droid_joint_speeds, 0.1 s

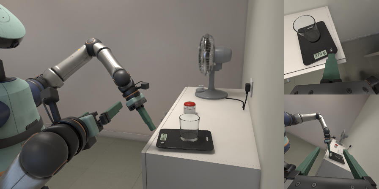R joints 50 41 -5 90 -54 86 -63, 458 -194 276, 8 99 -7, 94 -5 34, 80. L joints -48 144 45 108 91 -39 -131, 538 151 80, 53 -20 -83, -36 -93 0, 0. Torso joints 196. Camera 644 -726 480, -15 95 -29, 99 15 -4

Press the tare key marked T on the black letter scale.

[0.00, 0.00, 0.00, 0.01, 0.00, -0.01, 0.01, 0.00, -0.34, 0.12, 0.11, -0.45, 0.21, 0.18, -0.57, 1.00, 0.000]
